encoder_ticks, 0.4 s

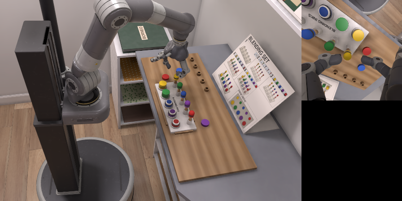R joints 43 20 68 116 -39 69 -110, 483 131 138, -2 3 -100, -59 80 3, 44, tips 0 -35 158, 30 118 162, 0 32 160, -30 123 158. Torso joints 694. Base. Camera 179 -943 1098, 13 67 -73, 99 -12 7
2537,2274,2826,3365,1609,2829,792,44,0,-35,158,30,118,162,0,32,160,-30,123,158,694,0,0,2048

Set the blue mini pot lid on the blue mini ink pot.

2306,2394,2724,3229,1503,2883,906,44,0,-35,158,30,121,160,0,32,159,-30,125,157,694,0,0,2048
